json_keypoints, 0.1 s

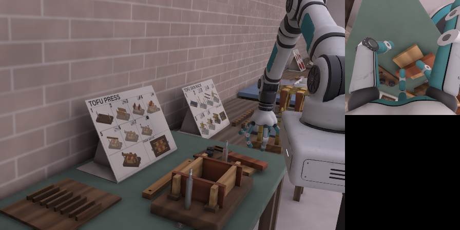R 181 -572 78, 0 0 -100, 45 89 0, 72, tips 0 -44 146, 113 -36 129, 26 35 146, -26 35 146, -113 -36 129. Base. Camera 272 896 563, 19 -95 -26, -98 -21 7
{"arm": {"points": [181.0, -572.9, 197.8, 160.5, -613.5, 77.7, 201.5, -531.5, 78.0], "thumb": [0.0, -43.7, 146.5], "index": [112.8, -36.4, 129.3], "middle": [25.9, 35.5, 146.3], "ring": [-25.9, 35.3, 146.5], "little": [-112.8, -36.3, 129.2]}, "base": [0.0, 0.0, 0.000]}

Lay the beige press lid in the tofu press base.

{"arm": {"points": [182.2, -570.7, 200.1, 161.8, -611.2, 79.9, 202.6, -529.5, 80.2], "thumb": [0.0, -43.8, 146.6], "index": [112.4, -36.5, 129.4], "middle": [25.3, 35.4, 146.2], "ring": [-25.5, 35.2, 146.4], "little": [-111.9, -36.3, 129.5]}, "base": [0.1, 0.2, 0.000]}
